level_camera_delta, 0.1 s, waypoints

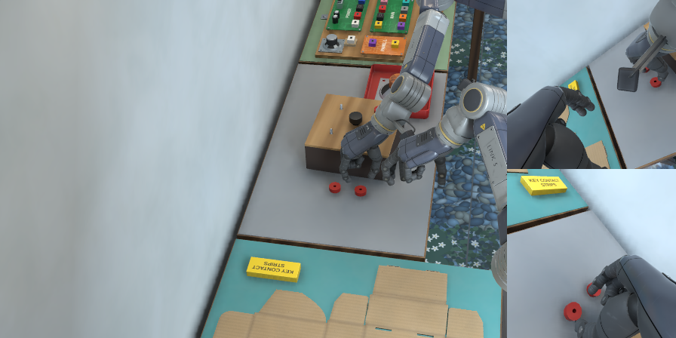R 121 1231 1296, 0 100 0, -99 0 -11, 22, tips 15 21 124, 15 74 125, 6 43 74, -9 40 66, -21 39 60. L 219 1097 1136, 0 100 0, 99 0 -17, 84, tips 15 3 125, 24 -96 125, 7 -96 125, -10 -40 66, -21 -39 59. Base. Camera 1288, -7 67 74, 100 10 0

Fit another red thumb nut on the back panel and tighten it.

R500500500500500500501t500500500i500500500m500500500r500500498l501499499 L500500500500501501499t500500500i500500500m500500500r500500500l500500500 B500500500
